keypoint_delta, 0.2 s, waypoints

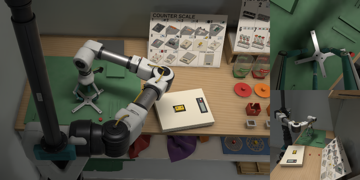R -181 1351 935, 0 100 0, -1 0 -100, 59, tips 0 -36 199, 31 18 200, -31 18 199. Base. Camera 2161, 4 81 59, 100 -5 0

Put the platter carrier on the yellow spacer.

R500505499500501505500501496t500500500i500500500m500500500 B500500500
